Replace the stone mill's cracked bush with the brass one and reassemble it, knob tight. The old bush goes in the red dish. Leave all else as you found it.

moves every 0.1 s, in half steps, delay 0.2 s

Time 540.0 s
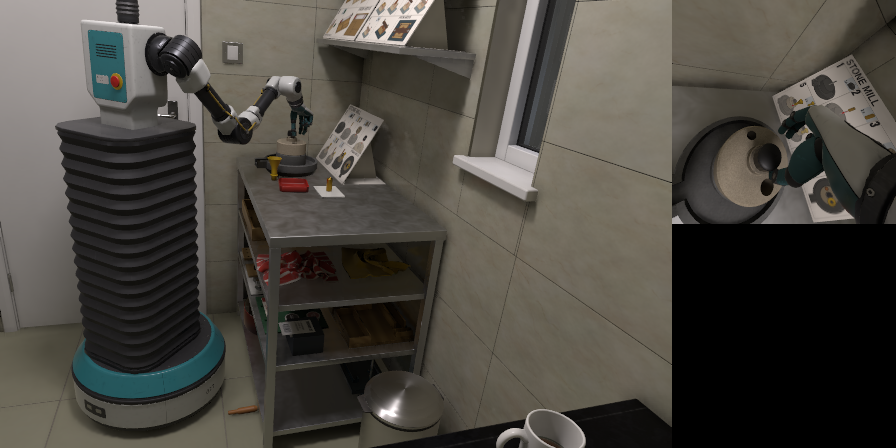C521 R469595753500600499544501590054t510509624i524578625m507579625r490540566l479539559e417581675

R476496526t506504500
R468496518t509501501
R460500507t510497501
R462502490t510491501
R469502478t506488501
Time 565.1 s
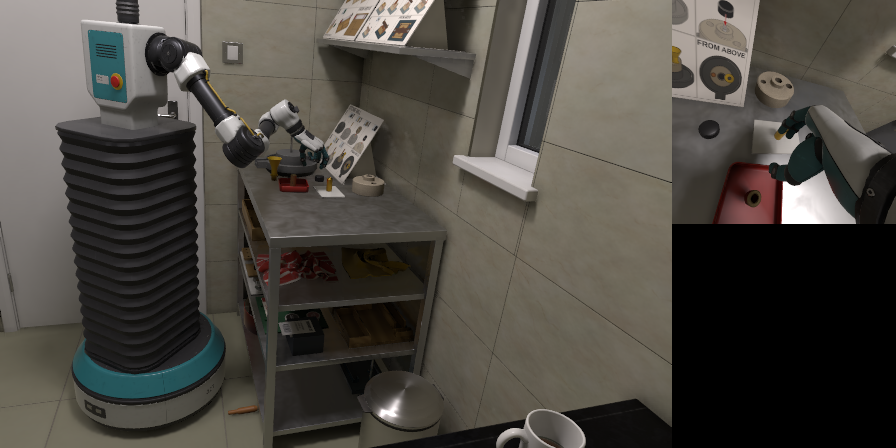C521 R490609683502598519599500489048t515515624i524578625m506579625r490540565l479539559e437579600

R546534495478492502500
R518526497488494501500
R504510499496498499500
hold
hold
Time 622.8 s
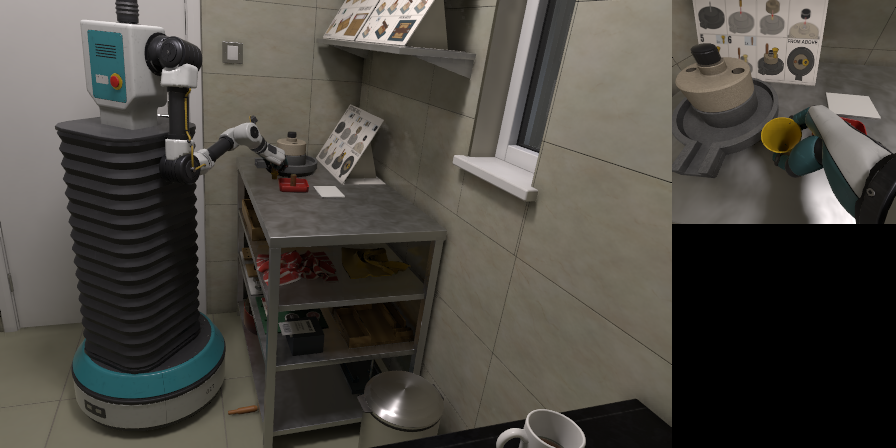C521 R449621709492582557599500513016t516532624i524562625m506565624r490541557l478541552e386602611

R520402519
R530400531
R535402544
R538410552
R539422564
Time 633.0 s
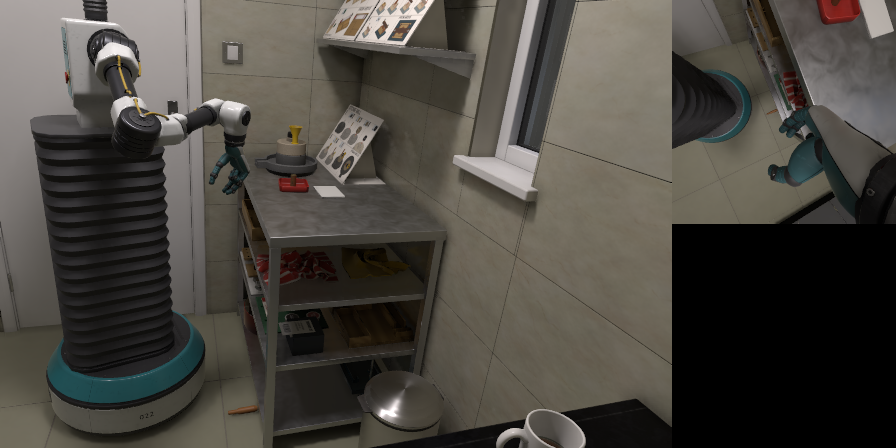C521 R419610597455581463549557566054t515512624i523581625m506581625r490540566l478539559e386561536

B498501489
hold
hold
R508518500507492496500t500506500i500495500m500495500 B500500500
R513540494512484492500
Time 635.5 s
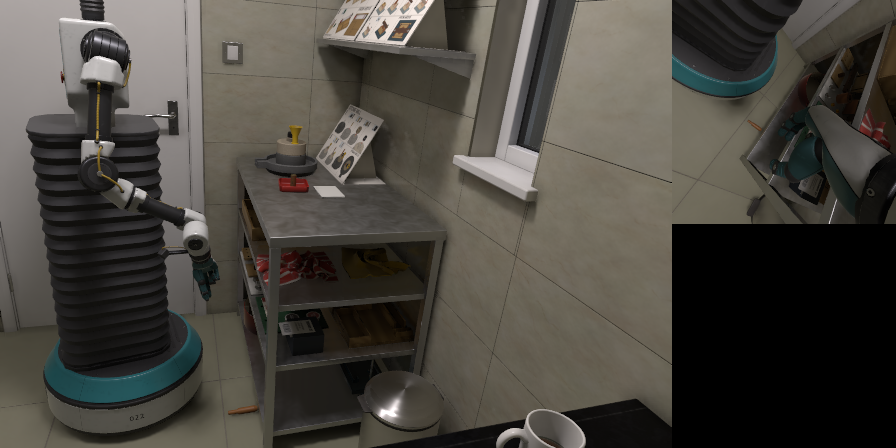C521 R411701585531591473473536589039t515520625i523574626m506575625r490540566l479539560e343599568

R484522517497484497500
hold
hold
hold
hold
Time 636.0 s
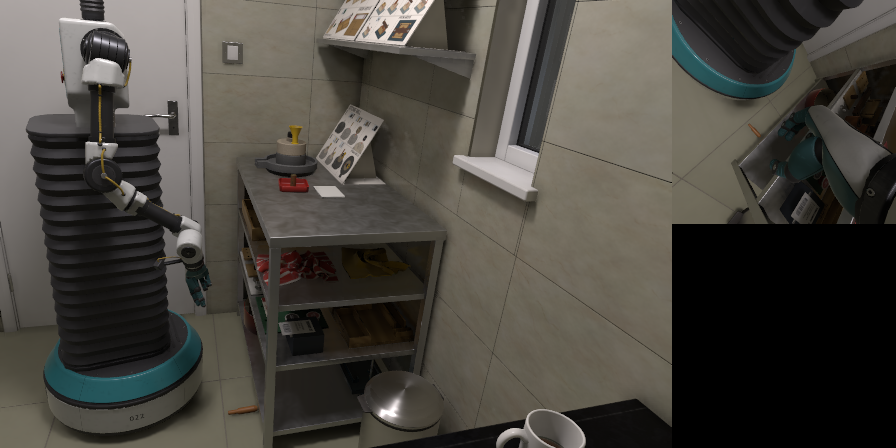C521 R406709590539589476461540583039t515520625i523574626m506575625r490540566l479539560e342601576

hold
R500498500
R499498498
hold
R500496500
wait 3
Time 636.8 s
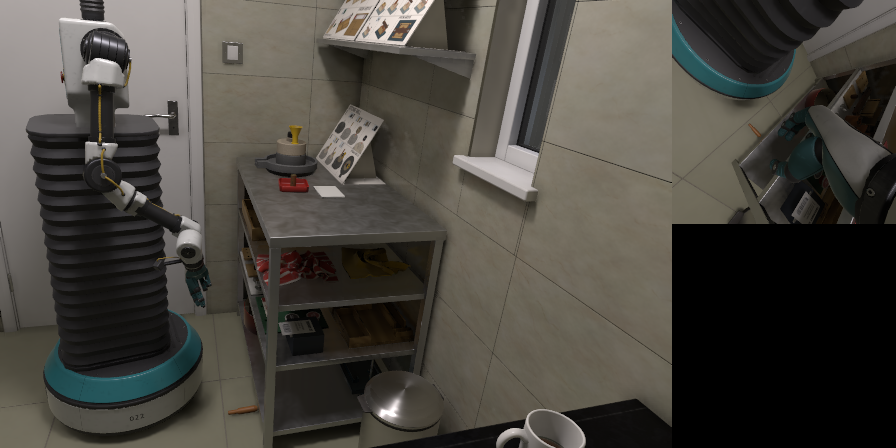C521 R406709589539589476461539583039t515520625i523574626m506575625r490540566l479539560e342601576

R500502500
R500508500e504510499
R501514502e501518498
R499522502e499528496
R499528502e499532496
R498536501e501540496
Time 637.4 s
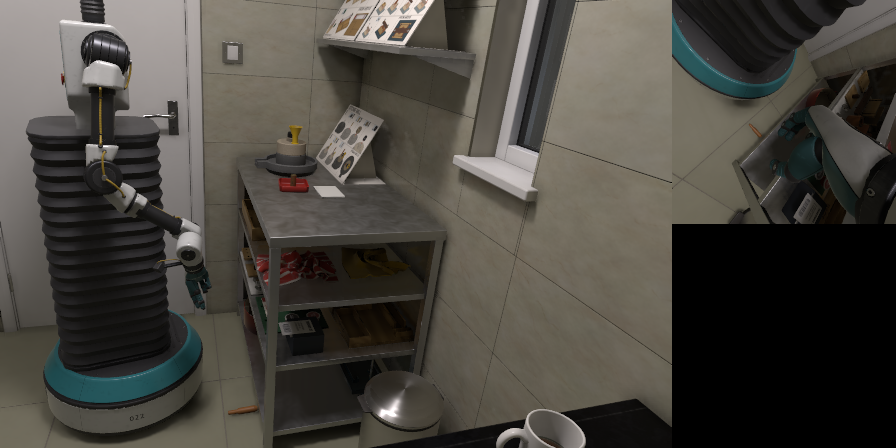C521 R406711589539589476461539583039t515520625i523574626m506575625r490540566l479539560e343603576

R500540500e501544498
R500546500e506546500
R501550502e509546504
R499548502e507546502
R499544502e504546499
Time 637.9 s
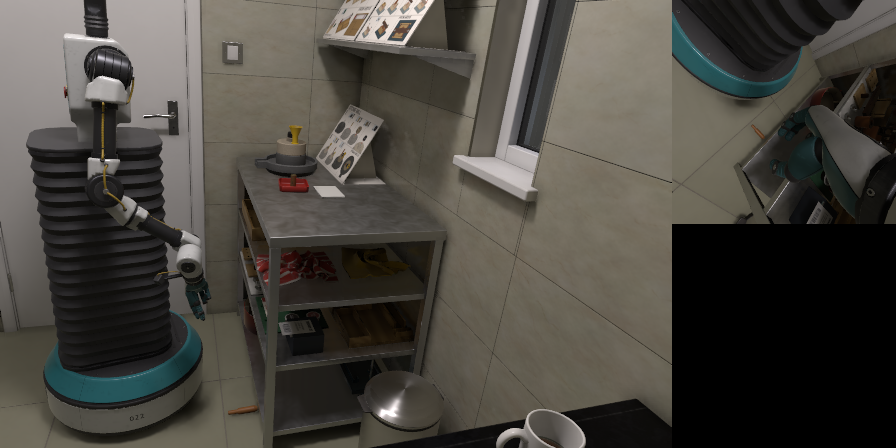C521 R406722589539589476461540583039t515520625i523574626m506575625r490540566l479539560e343613576

R498540501e501544498
R500536500e501542496
R500536500e503542497
R500538500501500502500e503542497
R501540502e504544499
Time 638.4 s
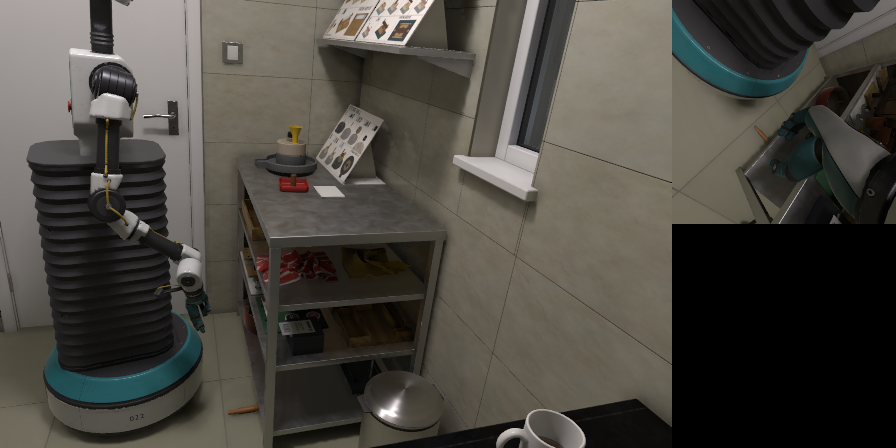C521 R406734589539589476461539583039t515520625i523574626m506575625r490540566l479539560e343624576

R498544501e502546499
R498542501e499544498
R498542501e502544499
R500540500e502542499
R500542500e502542499
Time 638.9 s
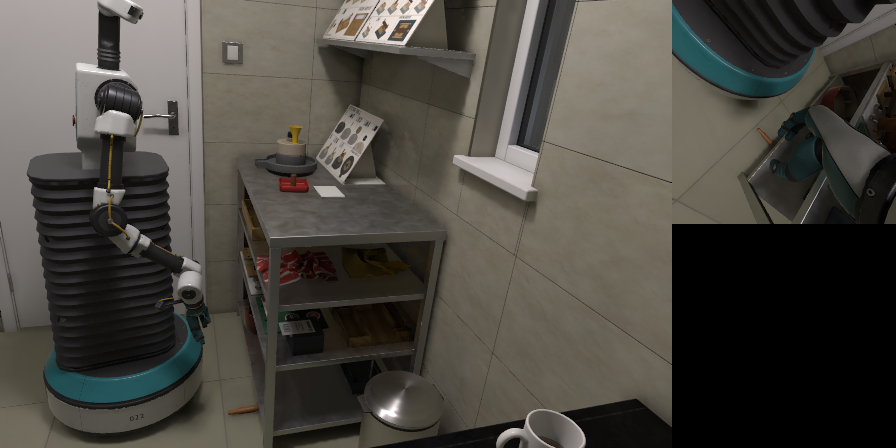C521 R405745589538589476461539583039t515520625i523574626m506575625r490540566l479539560e344635576

R500540500498500501500e501544498
R498540501e499544496
R498544501e501546498
R498544499e501546496
R498544501e503546497
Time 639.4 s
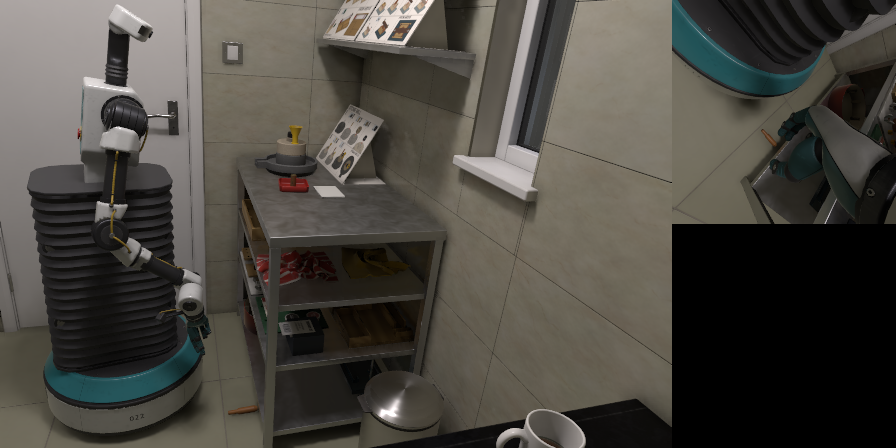C521 R405756589537589475461539583039t515520625i523574626m506575625r490540566l479539560e344646576

R498542501e501544496
R500540500e501544496
R500544500e503546495
R498542501e501546496
R498544501e501546498
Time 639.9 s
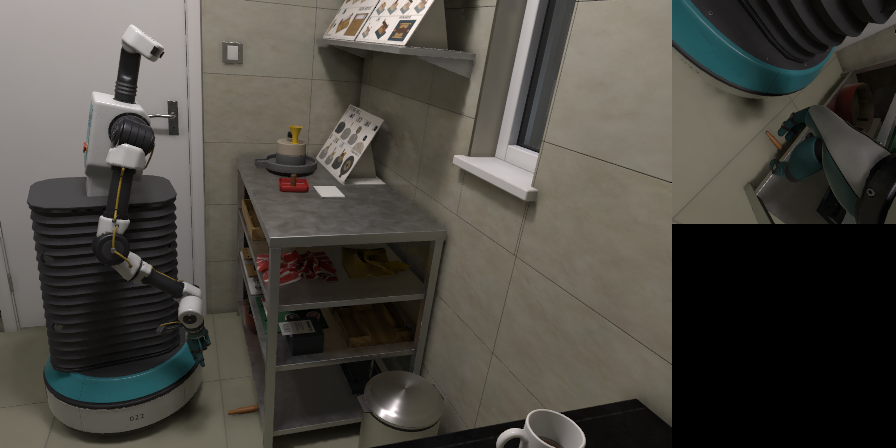C521 R405768588537589475460539583039t515520625i523574626m506575625r490540566l479539560e344657575

R498540499e501544496
R500542500e503544497
R501538502e501542496
R501540502e503544495
R500540500e500544494
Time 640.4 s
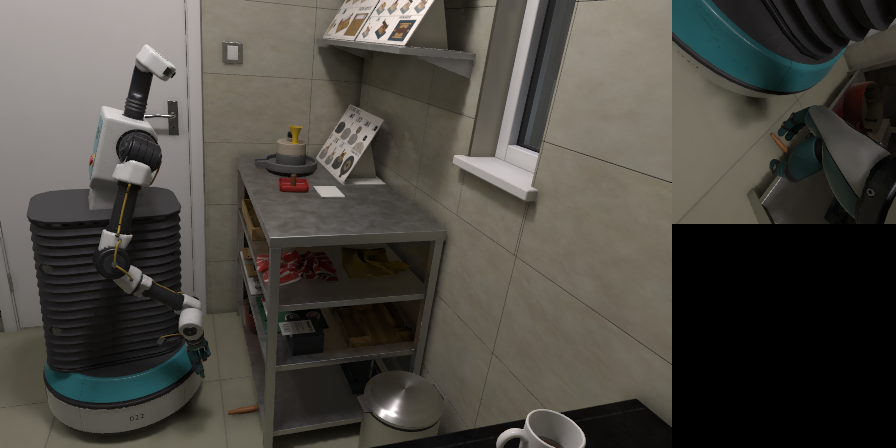C521 R405779588537589475461539583039t515520625i523574626m506575625r490540566l479539560e344668574

R498544501e503546495
R500540500e500546494
R500542500e502546493
R500544500e502546493
R501544502e503546495
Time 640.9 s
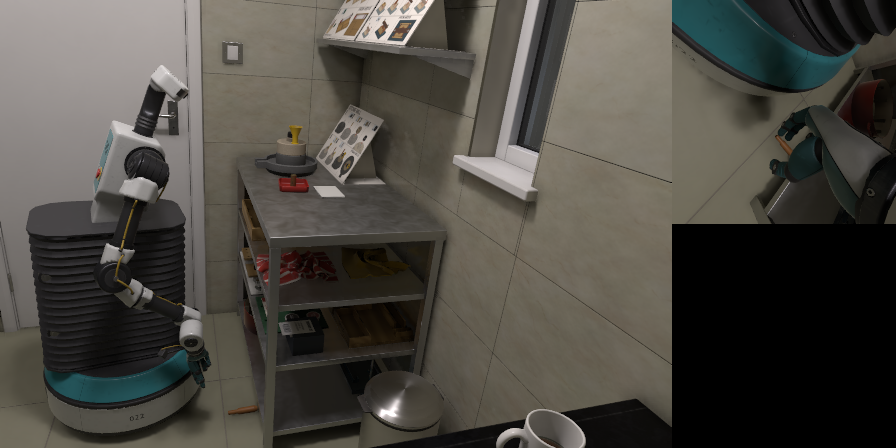C521 R405790589537589475461539583039t515520625i523574626m506575625r490540566l479539560e344680573

R502538501e502544493
R500538500e502544491
R501536502e501542489
R501530502e499540488
R502524501501500498500e501532487
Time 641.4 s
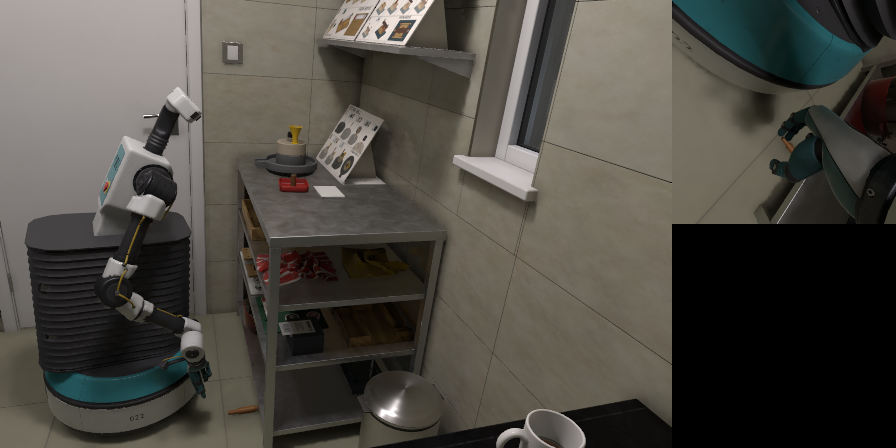C521 R405801589537589475460539583039t515520625i523574626m506575625r490540566l479539560e344691571

R502516501e502522491
R504508501e503512497
R502502501
hold
hold
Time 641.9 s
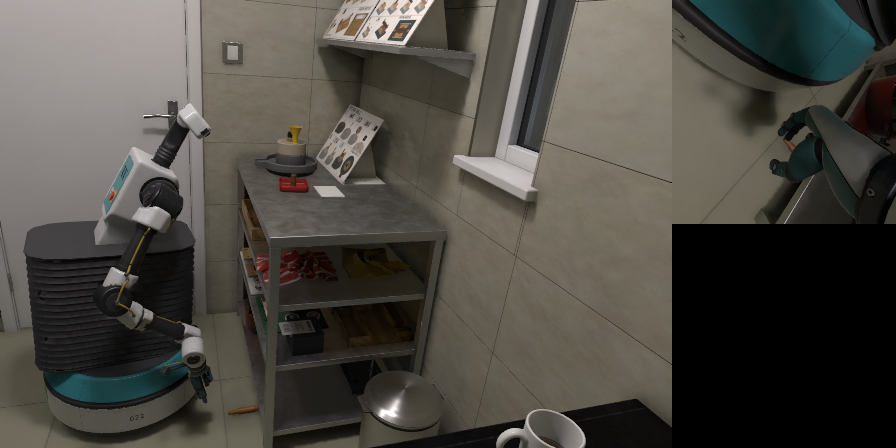C521 R406806589538589476461539583039t515520625i523574626m506575625r490540566l479539560e344698569

hold
hold
R498498501 B501500500
B507497501
B518492504
B531486507
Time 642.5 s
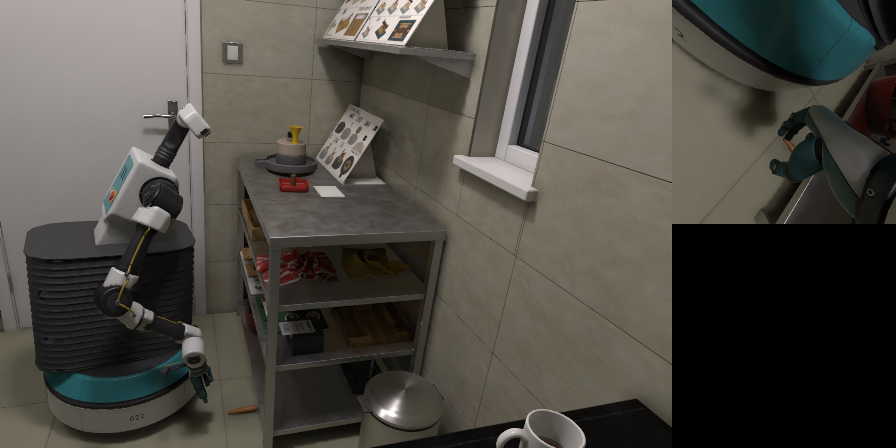C521 R407806589538589476461539583039t515520625i523574626m506575625r490540566l479539560e344698569

B540482510
B544480511
B541481510
B535484508
B525489506
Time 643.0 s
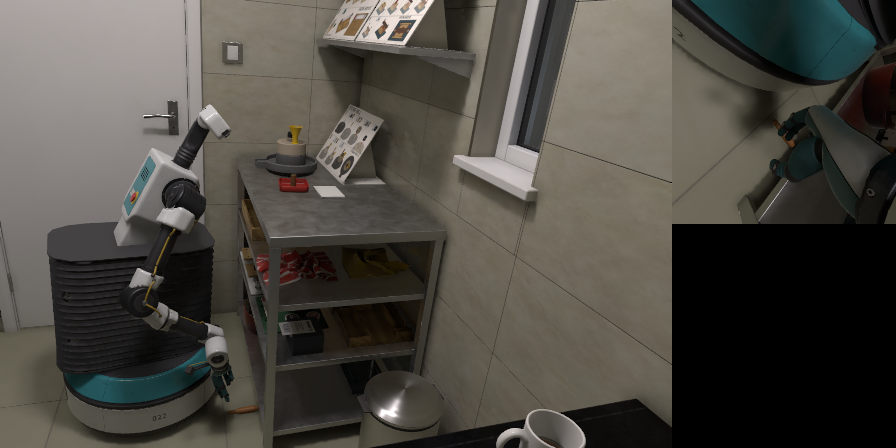C521 R428807593539589477458539582039t515520625i523574626m506575625r490540566l479539560e363698571

B512495503
hold
hold
hold
hold
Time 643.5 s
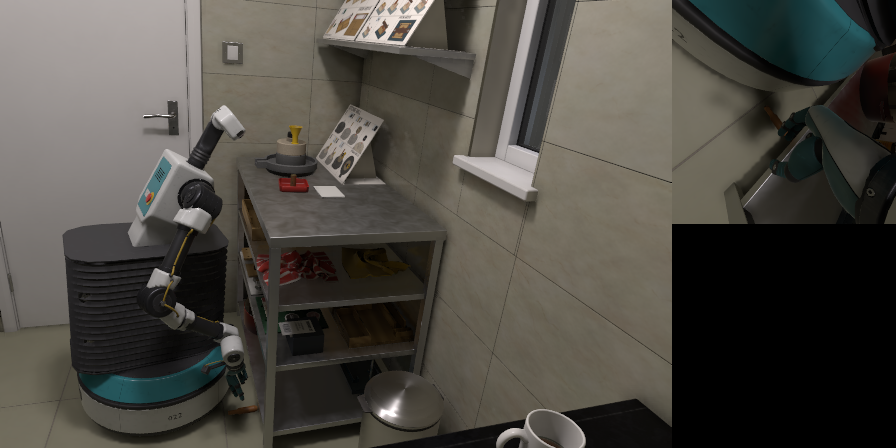C521 R437806595539589478457539581039t515520625i523574626m506575625r490540566l479539560e376698572

hold
hold
R498512513505502503500i500499500m500499500
R496530524510506505500
R496546537515510510500
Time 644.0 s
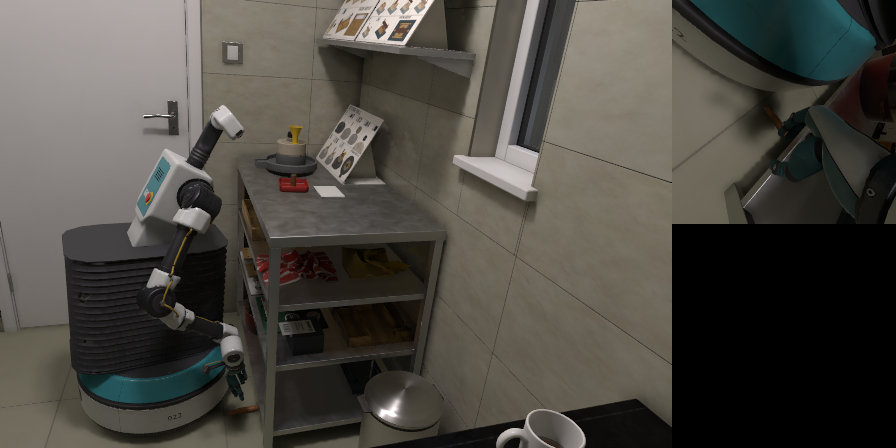C521 R437807595539589478457539582039t515520625i523574626m506575625r490540566l479539560e376698572

R495554539518510512500t500501500
R494556543520510511500
R495554541517510510500
R498548536512506507500
R500544529507504504500
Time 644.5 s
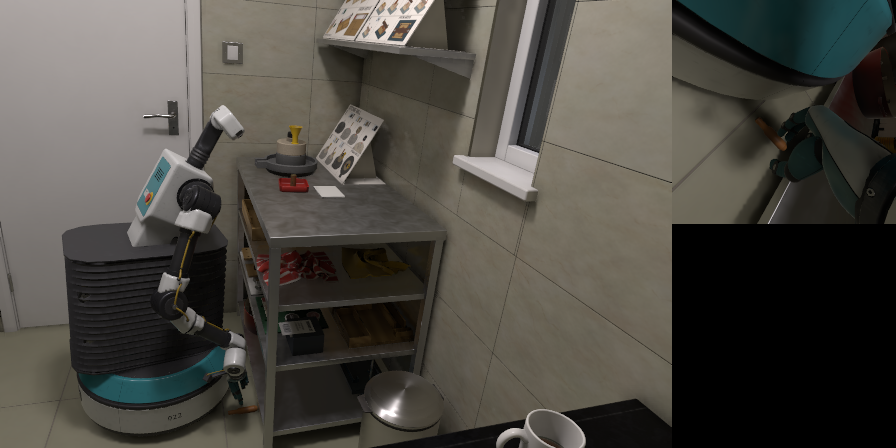C521 R435820605530595488461523589038t515520625i523573626m506574625r490540566l479539560e383705580

R500540523
R501534518
R499520513
hold
hold
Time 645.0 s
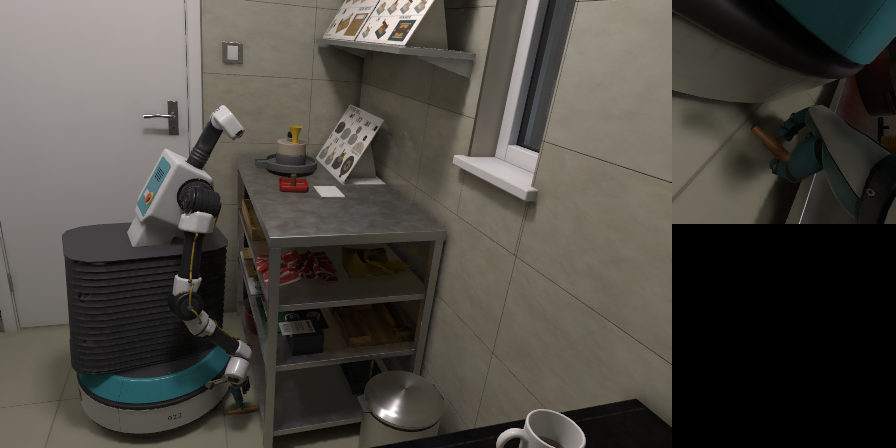C521 R435831612527596492463518591038t515521625i523573626m506574625r490540566l479539560e393711591

hold
hold
hold
R499498498
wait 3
R502510506
R505526511
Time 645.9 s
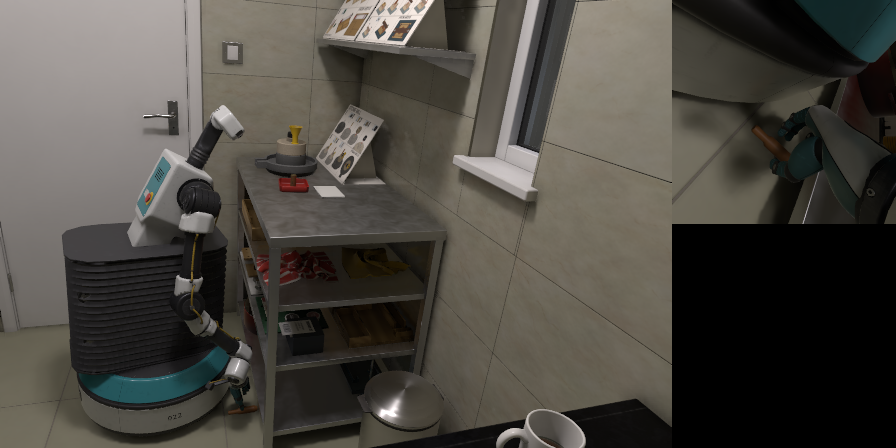C521 R435832612527596491463518591038t515521625i523573626m506574625r490540566l479539560e394711592

R508534512
R505532509
R502526506
R501520502
R500510500
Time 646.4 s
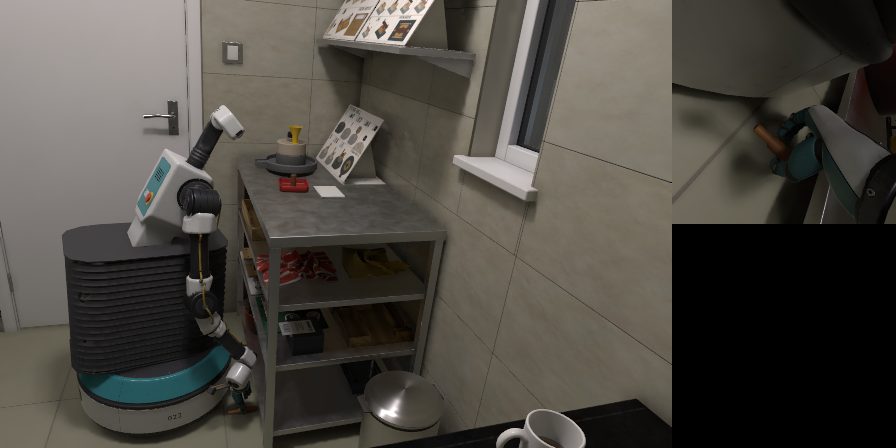C521 R436839614527596491463518591038t515521625i523573626m506574625r490540566l479539560e403713598

hold
Ri501503501
hold
Ri502504501
Rt500512500i501491501m500488500
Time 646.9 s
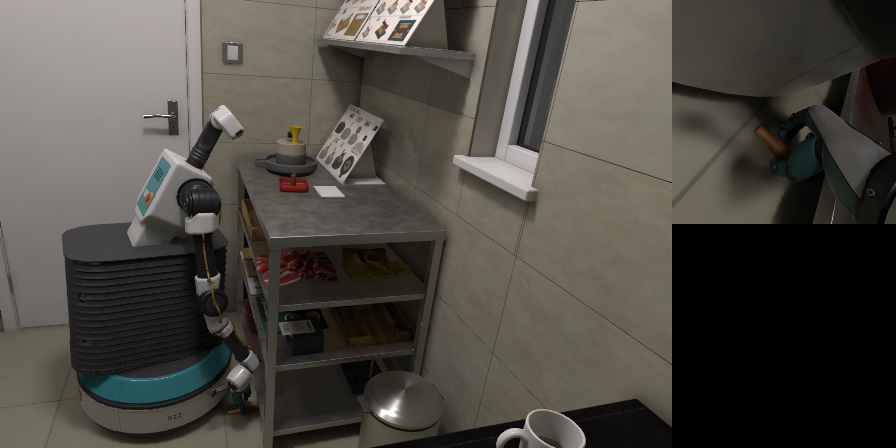C521 R436841614526596493463517591036t515521625i523570625m506574625r490540566l479539560e411714603

hold
Rt500503499i500499500m500499499
Rt501511497i499494498m500496498r500500498l500500499
Rt502522493i499488497m500491496r500500497l501500497
Rt502527490i499484496m499487495r500500497
Rt502525490r500500497l501501497
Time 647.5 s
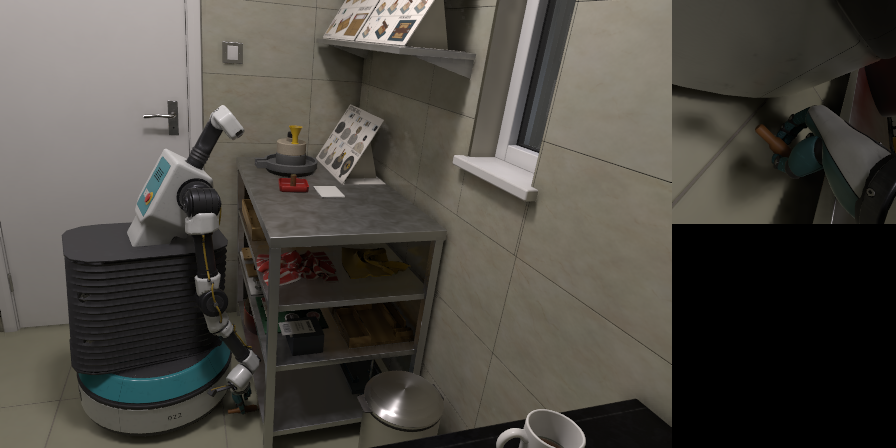C521 R436841615525596493463516592022t516530624i523568625m506566625r490540566l479539559e411714603

Ri498484495m499487495r500500497
Rr500500497l500500498
Rr500500497l500500498
hold
Rr500501497l500501498
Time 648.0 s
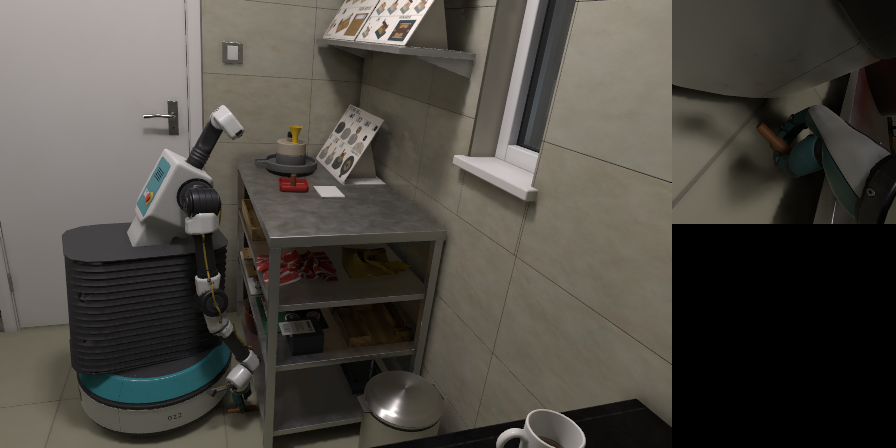C521 R436841615525596493463516592018t516533624i523567625m506565625r490540561l479540555e411714603

R501494489
R501486489
R495480491i499485496r500501499l500501499
R493476491t502518494i499489498m500491497
R489474482t502517494r500501499l500501499
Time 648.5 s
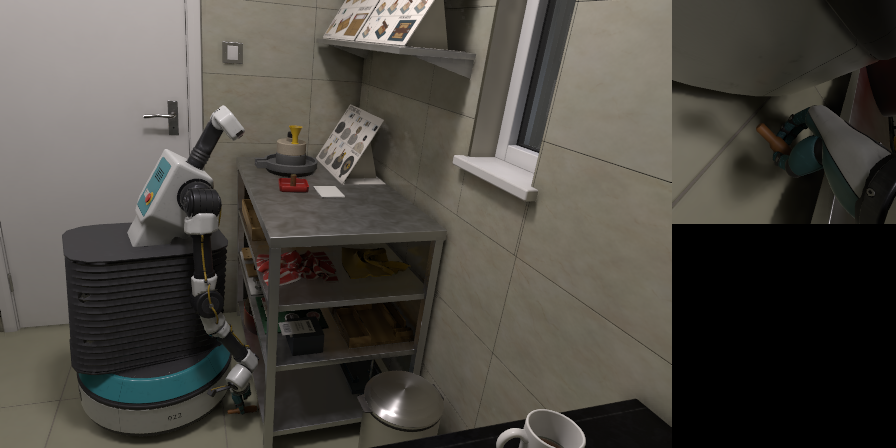C521 R436840613526596492463518591018t516532624i523567625m506565625r490541557l478541552e407714601

R489474476r499501499
R488476472
R490478474
R493484483
hold
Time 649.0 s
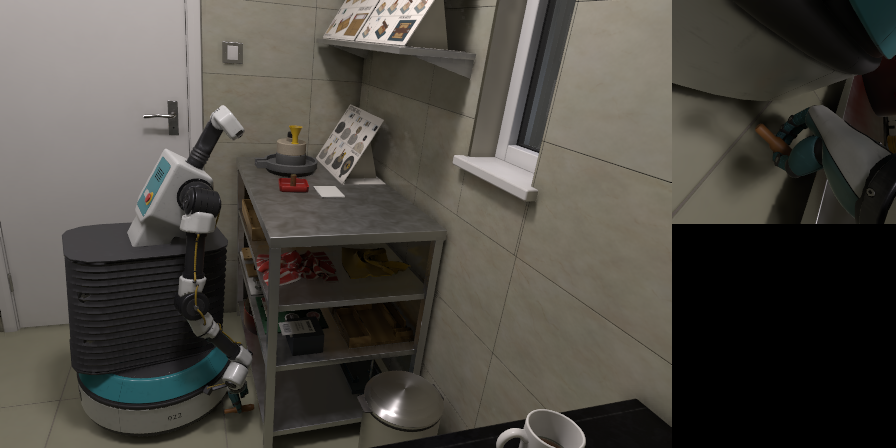C521 R434834608526596491463518591019t516532624i524566626m506565625r490542556l478542551e397712593

hold
hold
R497484490
R494470481
R491456467
R490450465
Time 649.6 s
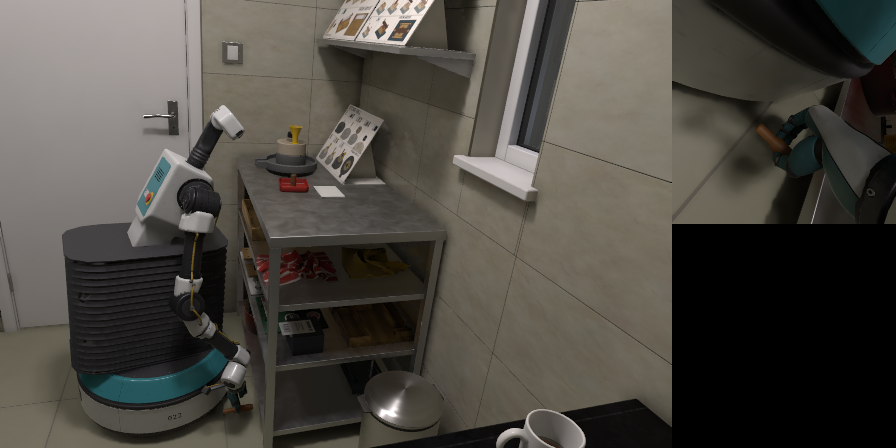C521 R433831606527596491463518591019t516532624i524566626m506565625r490542556l478542551e394711589

R487448462
R486448460t502521492i499488496m500490496
R487444454t503523491i499487496m500489496
R486440450t503521492i499488496m499490496
R483438447t502519493i498490497m499491496
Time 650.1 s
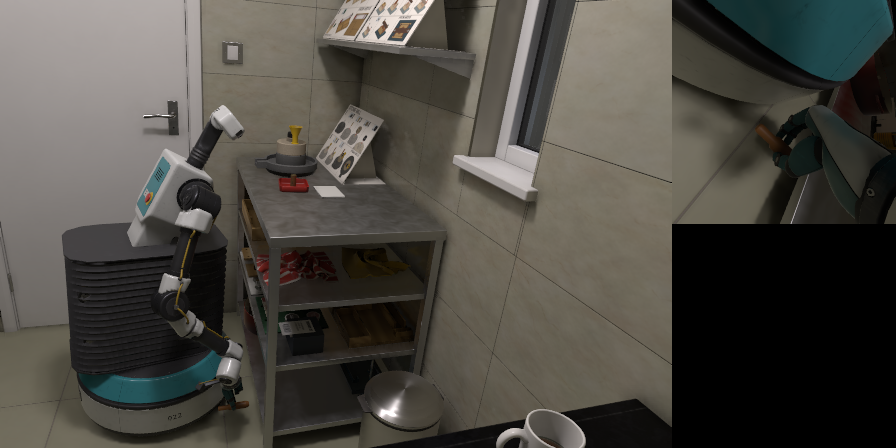C521 R430820596527596491463518591018t516532624i524566626m506565625r490542556l478542551e385703576

R481438447t503522492i498488497m499490496
R481438447t503525490i498487496m500489495
R483440449t503526489i498486495m500488495
R485446456
R488456466t503523491i498488496m499489496
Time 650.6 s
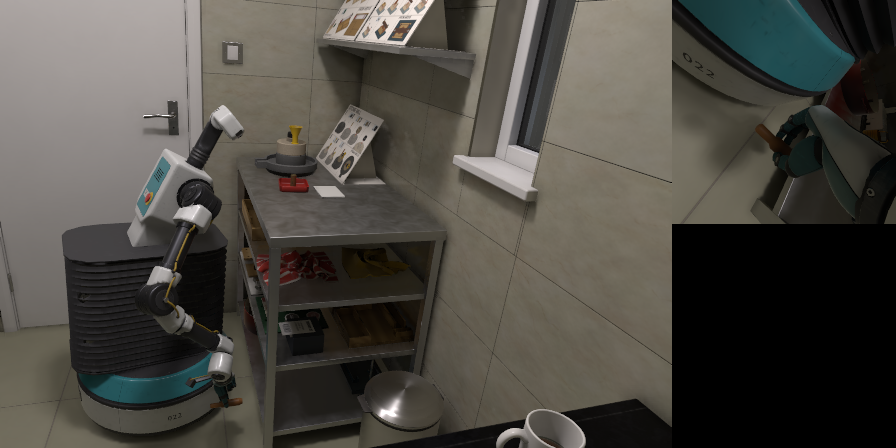C521 R427805583527596491463518591018t516532624i524566626m506565625r490542556l478542551e382688558

R493474481t503521492i499488497m499490496r500501499
Rt503518494i499490498m499492497
Ri499490497
hold
Rt502518494
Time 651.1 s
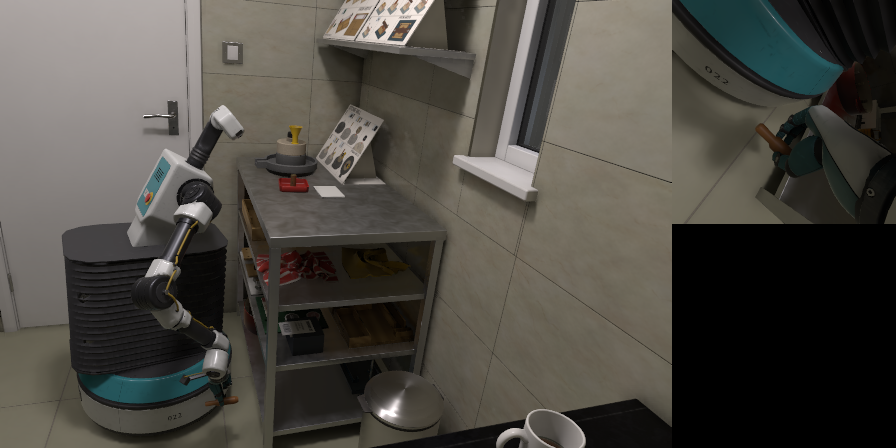C521 R425798577527596491463518591019t516532624i524566626m506565625r490543556l478542551e384677548

R500496500
R500490500
R502482501e498490501
R502474501e495486505
R502468501e492480509
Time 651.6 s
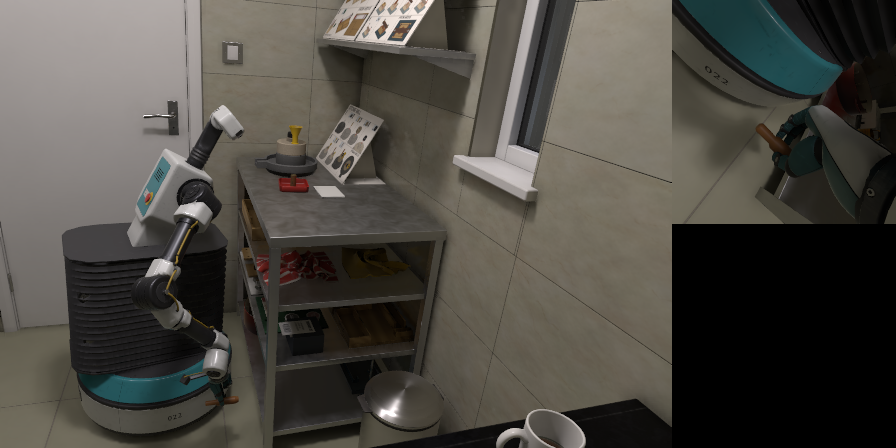C521 R425797577527596491463518591019t516532624i524566625m506565625r490543556l478542551e384677548

R501464502500500500500e490476507
R501458502e491470505
R501450502e490462501
R500444500500500500500e491456496
R501446502e490458501
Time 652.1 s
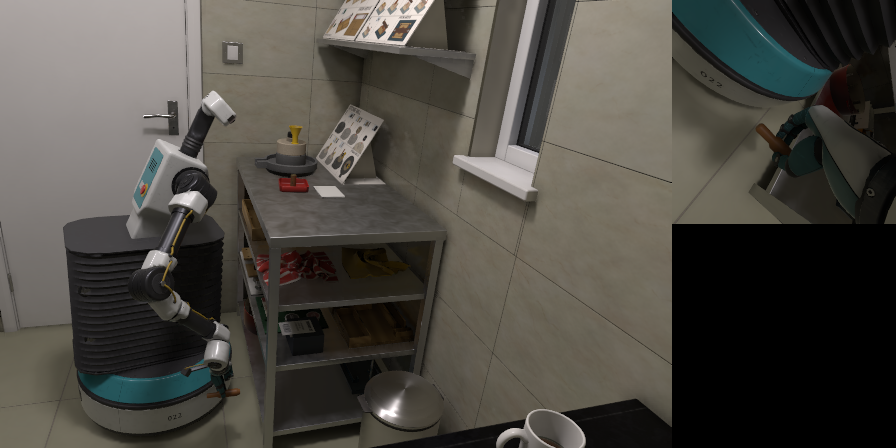C521 R426788578527596492463518591019t516532624i524566625m506565625r490543556l478542551e382671548

R498450501e488462503
R498454501e490466507
R498454501500500500500e491464505
R500456500e491466507
R500456500e491464507
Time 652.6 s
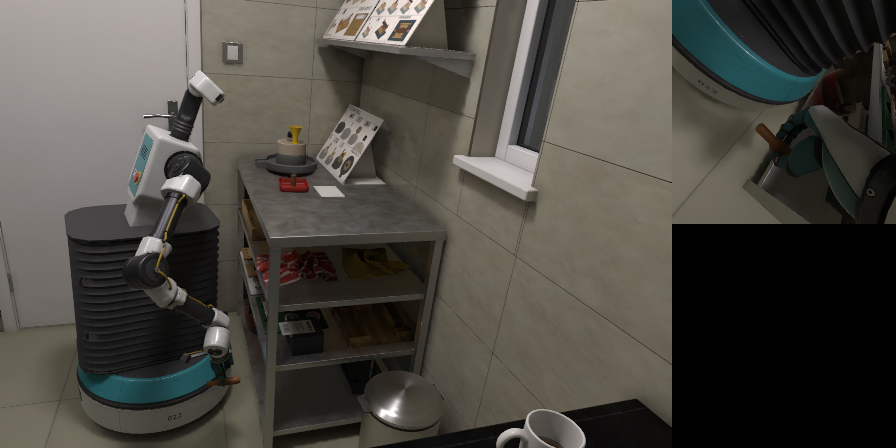C521 R426776578527596492463518591019t516532624i524566625m506565625r490543556l478542551e379661548

R500452500e493462504
R498454501e493464504
R498456501e493464504
R500458500e493466506
R500454500e495462504
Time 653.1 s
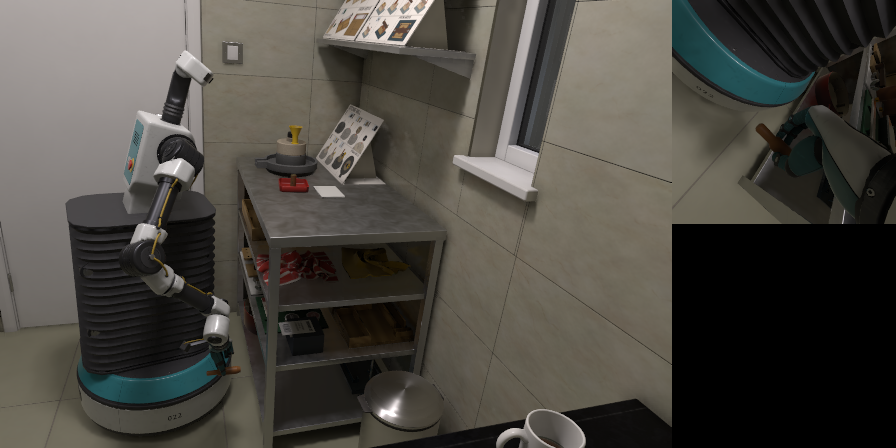C521 R426765578527596492463518591019t516532624i524566625m506565625r490543556l478542551e377651549

R498452501e493462504
R498454501e493462504
R498456501e495464504
R501456502e495464504
R498454501e495462504
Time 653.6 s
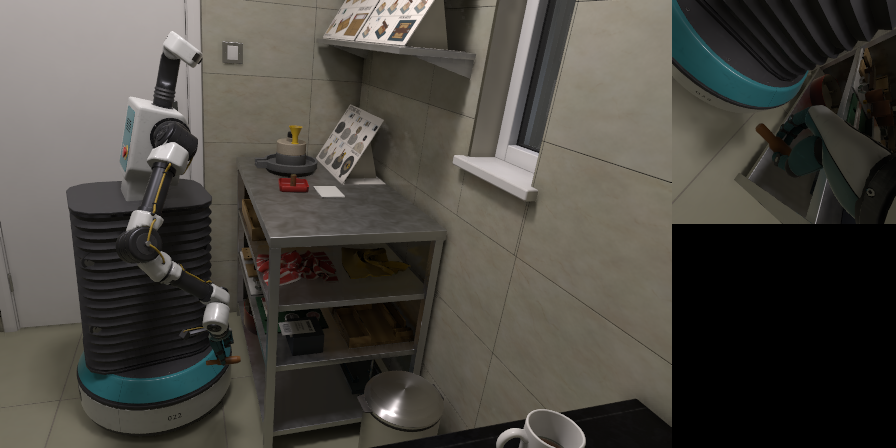C521 R426754578527596492463518591019t516532624i524566625m506565625r490543556l478542551e375642550

R498454501e495462505
R498452501e497458503
R498452501e497460503
R498450501e496458499
R498452501e496460501
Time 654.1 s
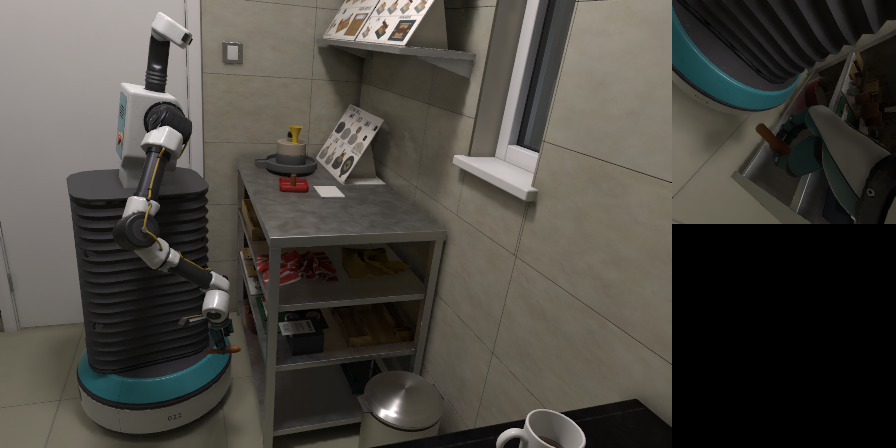C521 R426743578527596492463518591019t516532624i524566625m506565625r490543556l478542551e374632551

R498454501e497462503
R498454501e497460503
R498454501e499460502
R500454500e499460502
R500452500e498458501
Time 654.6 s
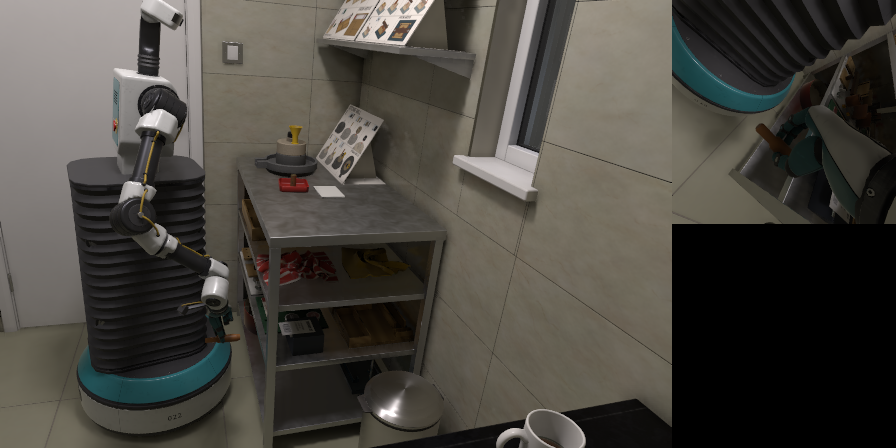C521 R426732577527596492463518591019t516532624i524566625m506565625r490543556l478542551e372622551

R498454501e499460502
R498452501e498458501
R498452501e499458502
R500452500e501456502
R499452502e501458504
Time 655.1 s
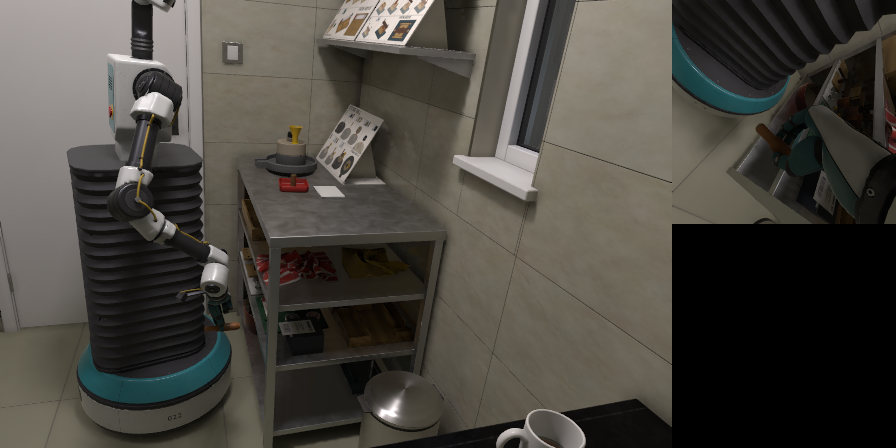C521 R425720577527596492463518591019t516532624i524566625m506565625r490543556l478542551e371611552

R501450502e501458502
R498450501e501456502
R498450501499500502500e501456502
R499452502e501458504
R501456502e501458504
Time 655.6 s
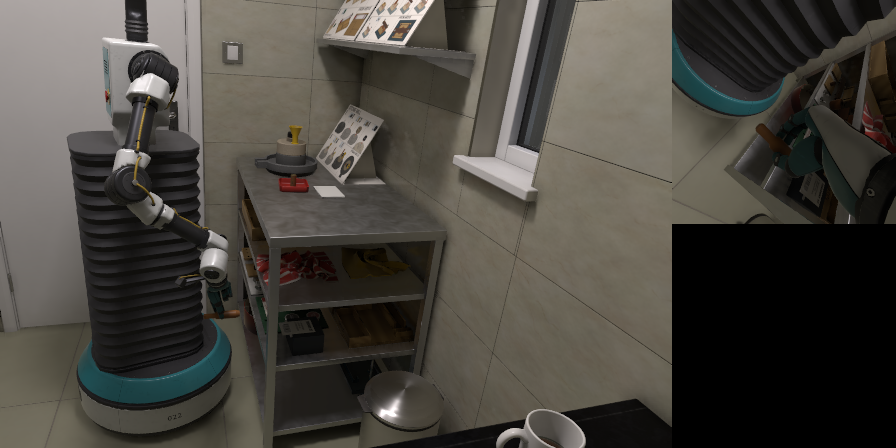C521 R425709577527596492463518591019t516532624i524566625m506565625r490543556l478542551e370600552

R500462500e504462507
R501468502e505464511
R501472502e504472507
R499480502e501482504
R501488502e500492500
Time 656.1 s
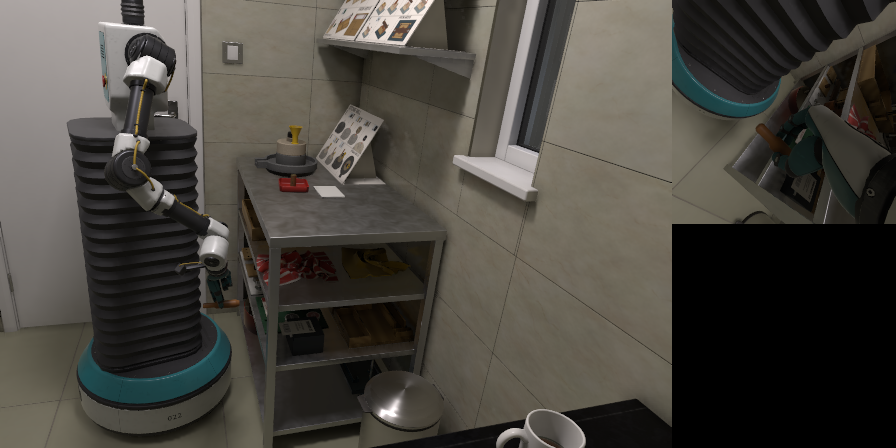C521 R425699577526596492463518591019t516532624i524566625m506565625r490543556l478542551e371590553

hold
hold
R500496500
hold
hold
hold
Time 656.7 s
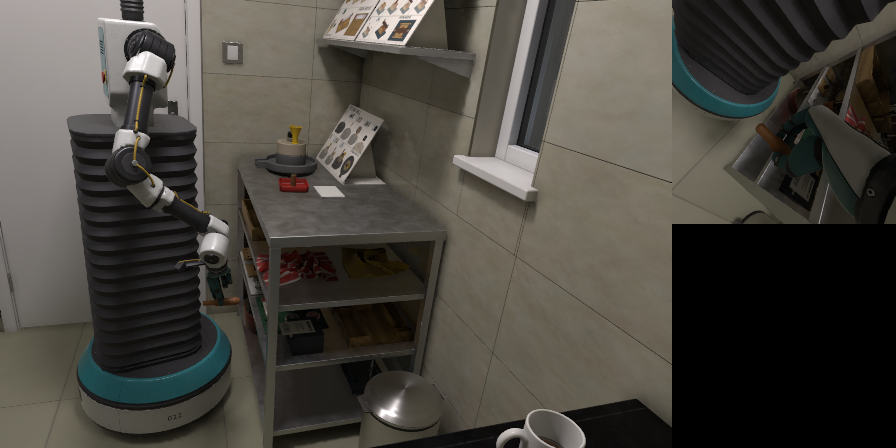C521 R425698577526596492463518591019t516532624i524566625m506565625r490543556l478542551e371588554

B498503507
B494508520
B489514536
B484520549
B481525561
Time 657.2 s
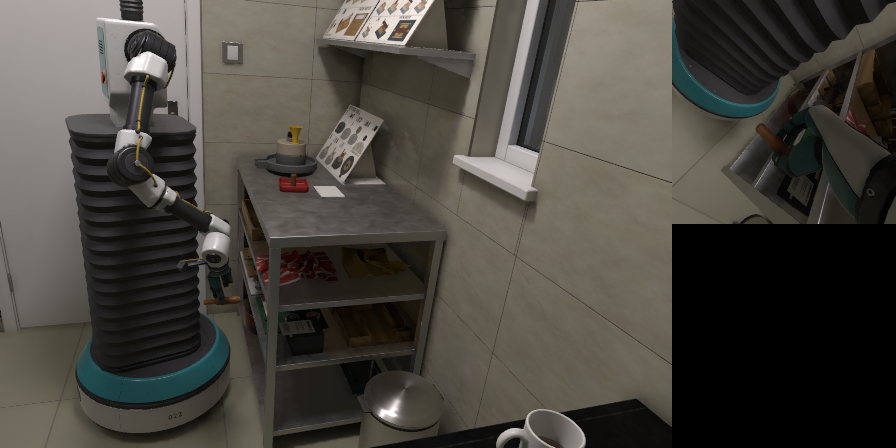C521 R425698580526596493459518590019t516532624i524566625m506565625r490543556l478542551e371587555

R497494503 B478528569
B476529574
B475530576
B477528572
B479526567
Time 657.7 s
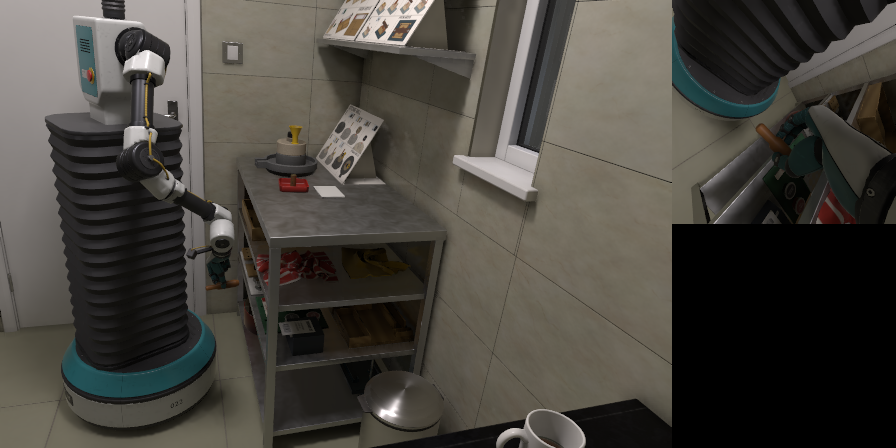C521 R419698605528596499440518578019t516532624i524566625m506565625r490543556l478542551e373587567

B482523558
B486518546
B490512531
B495506515
B499504508
